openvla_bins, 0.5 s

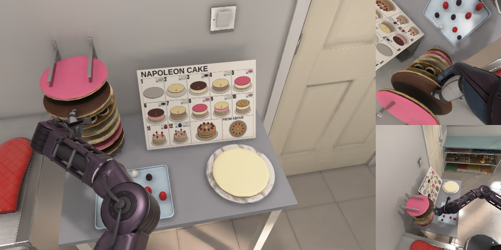R -317 -29 842, -17 -70 69, 2 70 72, 5, tips 13 31 104, 20 48 105, 6 48 105, -8 34 51, -18 33 46. Base. Camera 1721, -1 -65 -76

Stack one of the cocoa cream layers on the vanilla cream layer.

140 162 61 158 124 132 0 128 128 128 128 128 128 128 128 128 128 128 126 127 129 126 128 128 128
